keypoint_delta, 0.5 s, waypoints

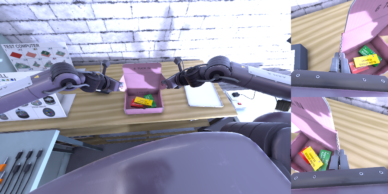R 115 431 402, -42 72 56, 80 0 60, 2. L -147 431 386, 34 72 60, 87 0 -49, 2. Base. Head -18 56. Camera 609, 0 83 56, 100 0 0

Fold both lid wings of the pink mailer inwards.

R457500482560502535558502518 L544501488438500528441500511 B500500500
